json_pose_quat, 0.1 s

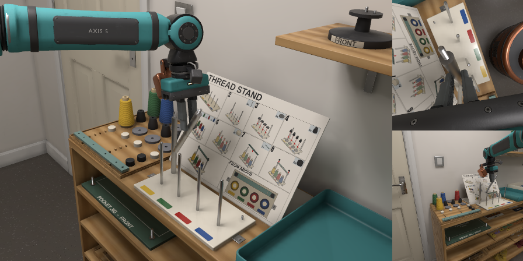R 523 -390 219, -9 -18 -98, -90 43 0, 15. Camera -222 -841 648, 77 44 -46, 52 -86 4
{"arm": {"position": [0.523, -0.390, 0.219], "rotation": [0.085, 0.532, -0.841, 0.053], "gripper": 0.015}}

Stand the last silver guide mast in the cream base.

{"arm": {"position": [0.517, -0.460, 0.197], "rotation": [0.192, 0.506, -0.833, 0.117], "gripper": 0.008}}
